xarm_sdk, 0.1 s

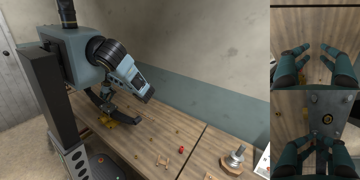R 241 64 151, 0 15 -99, -100 -1 0, 6, tips 18 -11 130, 19 11 130, -19 6 130, -19 -6 130. L 364 427 160, 0 0 -100, 100 -1 0, 27, tips 18 22 131, 19 -22 131, -19 -22 131, -19 22 131. Base. Camera -245 -627 740, 64 56 -52, 66 -75 2
right.set_servo_cartesian([240.8, 64.1, 150.7, -179.9, 8.7, -89.6])
right.set_gripper_position(42)
right.move_thumb(18.3, -11.1, 130.1)
right.move_index(18.6, 10.6, 129.8)
right.move_middle(-18.6, 5.5, 130.0)
right.move_ring(-18.6, -5.5, 130.1)
left.set_servo_cartesian([364.0, 426.9, 159.7, 179.8, 0.2, 89.5])
left.set_gripper_position(205)
left.move_thumb(18.2, 21.6, 131.0)
left.move_index(18.6, -21.5, 131.3)
left.move_middle(-18.6, -21.7, 131.3)
left.move_ring(-18.6, 21.9, 130.7)
base.move(0.0, 0.0, 0.0)

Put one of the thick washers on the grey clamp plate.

right.set_servo_cartesian([240.1, 64.5, 151.1, -179.9, 8.7, -89.6])
right.set_gripper_position(0)
right.move_thumb(18.3, -6.2, 128.1)
right.move_index(18.6, 2.6, 126.8)
right.move_middle(-18.6, -2.5, 126.0)
right.move_ring(-18.6, 2.5, 126.1)
left.set_gripper_position(207)
left.move_index(18.6, -21.6, 131.3)
left.move_middle(-18.6, -21.5, 131.2)
left.move_ring(-18.6, 21.7, 130.7)
base.move(0.1, 0.1, 0.0)
